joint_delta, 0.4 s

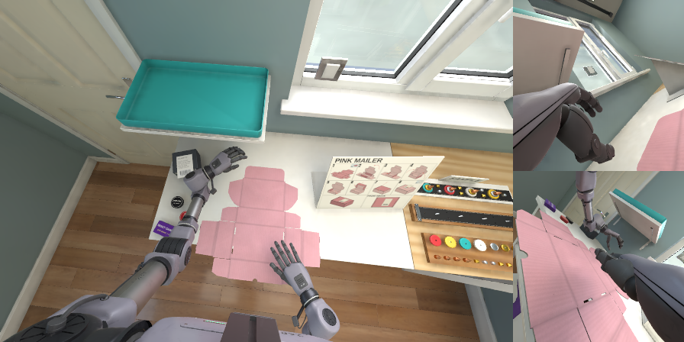R joints -57 -2 102 -76 30 44, 139 -126 823, 36 13 -93, 70 61 36, 29, tips 60 101 76, 30 140 101, 5 148 107, -19 139 104, -44 119 89. L joints 13 5 46 -63 61 53, 549 124 884, 52 -62 -59, -38 45 -81, 61, tips 15 -9 124, 24 -84 125, 5 -85 126, -14 -85 122, -36 -85 109. Torso joints 637. Base. Head 7 69. Camera 215 7 1644, 36 4 -93, 12 -99 0

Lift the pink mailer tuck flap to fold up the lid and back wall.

R548491404568513410501t495503498i501503496m500505495r499505493l500502497 L500500500500500500499t500501500i500499500m500500500r500500500l500499500 B500500500
